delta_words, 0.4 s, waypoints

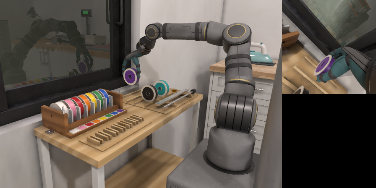R -38 223 1009, -1 100 1, -81 -1 58, 69, tips 13 -1 105, 18 81 106, 3 81 105. Base. Camera 322, 1 30 95, 100 -2 0

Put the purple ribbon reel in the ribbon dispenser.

R left 89 up 21 near 140 tipaway 12 tipleft 16 close 15t500516500i500491501m500495500 B500500500
